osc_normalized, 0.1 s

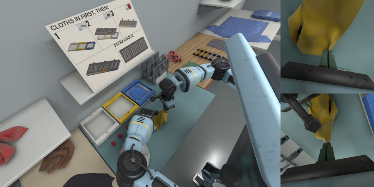R 519 -75 123, -1 -1 -100, 93 -38 -1, 2. L 534 82 14, -1 1 -100, -97 24 2, 2. Base. Camera 279 320 821, 50 -42 -76, -72 -69 -9

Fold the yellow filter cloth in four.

[-0.003, -0.004, 0.009, 0.000, 0.000, 0.011, 1.00, -0.001, -0.001, 0.030, 0.001, -0.002, 0.007, 0.98, 0.000, 0.000, 0.000]
